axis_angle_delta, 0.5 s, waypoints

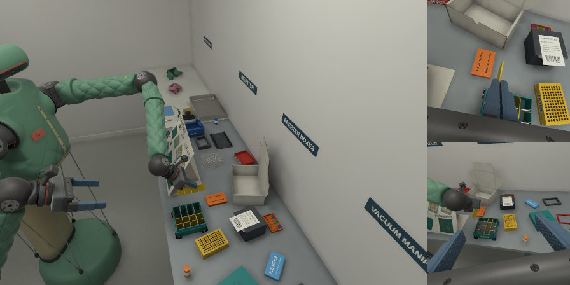R 666 -470 456, 77 47 -43, 57 -81 13, 110. L 908 -153 189, 64 23 -73, 35 -94 0, 1. Base. Camera 1062 -986 1042, -6 81 -59, 100 7 0

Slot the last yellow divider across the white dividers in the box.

right position: 0.0 0.0 0.0; rotation: -0.42 -0.89 0.18 0.1
left position: -2.0 -2.8 -7.4; rotation: 0.88 0.18 0.43 0.1; gripper: 0.0
base: 0.0 0.0 0.0
